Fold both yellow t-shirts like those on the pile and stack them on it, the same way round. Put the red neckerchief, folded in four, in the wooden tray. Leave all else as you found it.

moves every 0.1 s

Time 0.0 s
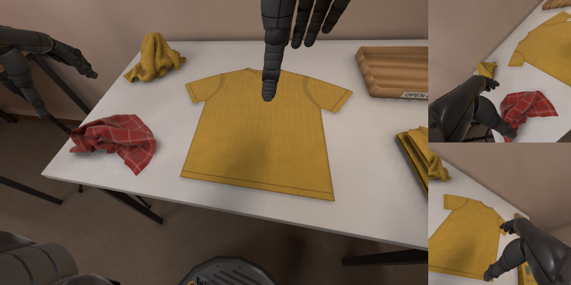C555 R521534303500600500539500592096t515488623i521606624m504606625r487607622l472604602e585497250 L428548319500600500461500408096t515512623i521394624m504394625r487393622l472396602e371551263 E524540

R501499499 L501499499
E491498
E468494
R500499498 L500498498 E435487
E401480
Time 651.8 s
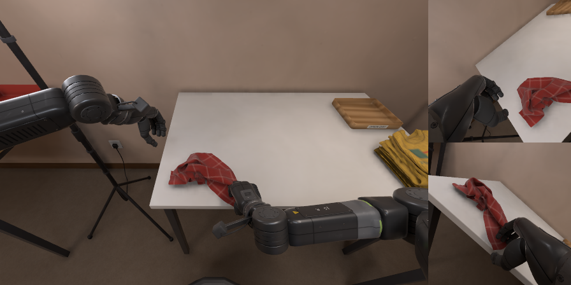C546 R520639316492597522481477596034t515522624i521571626m504571625r487572622l472574609e608589284 L461596347517598495474500403029t515475624i521431625m504431626r488430622l472428609e383551278 E500542

R501503496502500501500
R501503494504500501500
R501504492506500501500
R502504490508500502500
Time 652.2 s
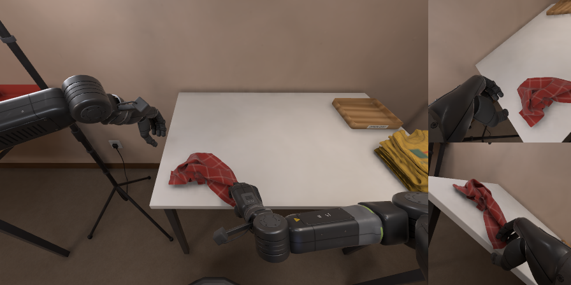C546 R520640315491596528482471594035t515522624i521571626m504573625r487572622l472574609e608591282 L461596347517598495474500403029t515475624i521431625m504431626r488430622l472428609e383551278 E500542

R502504490509500502500e502508491
R502504490509500502500m499497500e502508492
R502504491509500502500m499496500
R502504491509500502500
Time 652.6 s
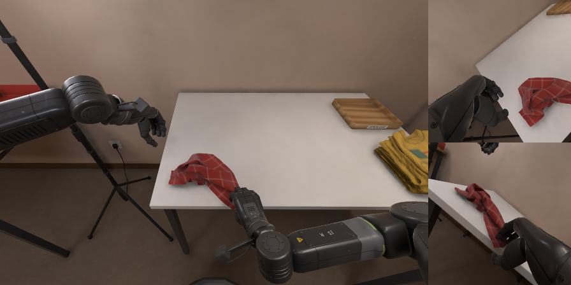C546 R521641313489591539483460590035t515522624i521571626m504573626r487572622l472574609e609595279 L461596347517598495474500403029t515475624i521431625m504431626r488430622l472428609e383551278 E500542

R502504492509500502500
R502504493509500502500m500496499
R502504494508500501500
R502503495506500501500m501496499
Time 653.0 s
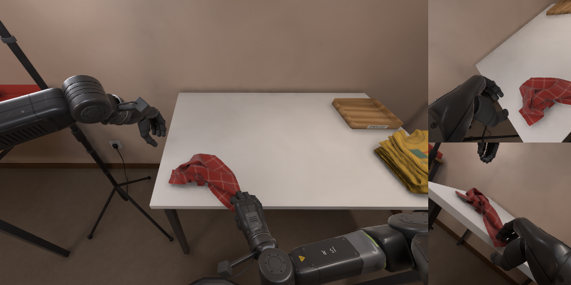C546 R521642311487585551484447583035t515522624i521571626m503572626r487572622l472574609e609599275 L461596347517598495474500403029t515475624i521431625m504431626r488430622l472428609e383551278 E500542

R501503496503500501500m501496499
R501502497
R501501498500500500500
R501501498500500500500m500495499
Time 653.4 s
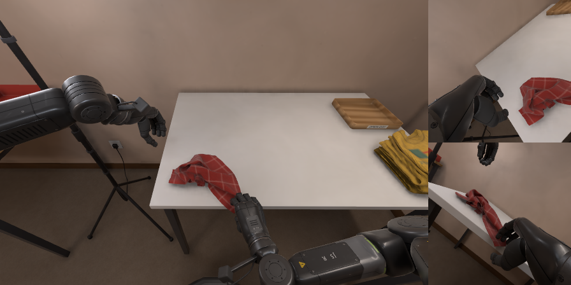C546 R521642310486583554484444581035t515522624i521571626m504572626r487572622l472574609e609600274 L461596347517598495474500403029t515475624i521431625m504431626r488430622l472428609e383551278 E500542

hold
hold
R500500500t500504500i500494499m500498499r500494500l500494500
R500499501i500494500m500499500
R500498502i500494500r500494500
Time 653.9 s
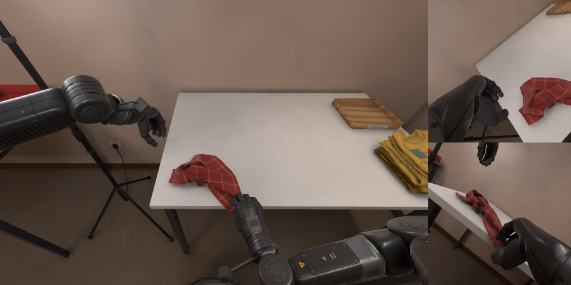C546 R521642310486583554484444581030t515525624i522568625m504571625r487568622l472569609e609600274 L461596347517598495474500403029t515475624i521431625m504431626r488430622l472428609e383551278 E500542

R500497501t500503500i499495500r500494500l500495500
R500497501t500503501i499493500r500494500l500495500
R500497502i500493500r500494500l500495500
R500497502t500504500i500493500r500494500l500495500
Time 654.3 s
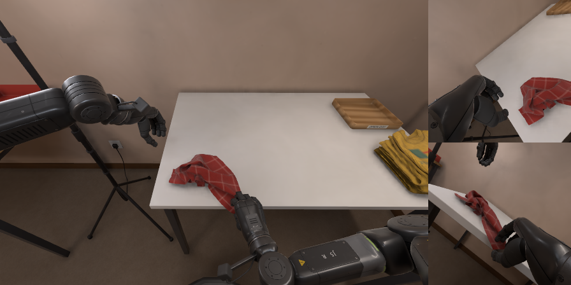C546 R521641311486583554484444581024t515528625i521562626m504571626r487561622l472564609e609599275 L461596347517598495474500403029t515475624i521431625m504431626r488430622l472428609e383551278 E500542

R500497502t500506500i500492500r500494500l500495500
R500496501t500506500i500492499r500494499l500495500
R500496501t500505500i500491499r500494499l500495500e499497504
R500496501t500506500i500491499r500494500l500495500
